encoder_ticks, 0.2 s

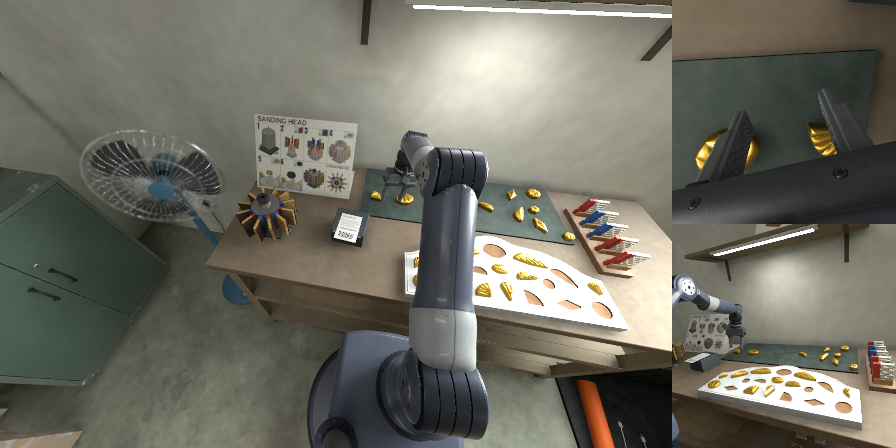R joints -4 63 45 7 78 -12, 657 74 86, -10 11 -99, -25 96 14, 58. Torso joints 538. Base. Camera 15 168 707, 60 12 -79, 19 -98 0
1997,2761,2558,2129,2936,1906,58,538,0,0,2048

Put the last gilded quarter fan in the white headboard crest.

1943,2843,2401,2079,2970,1826,58,538,0,0,2048
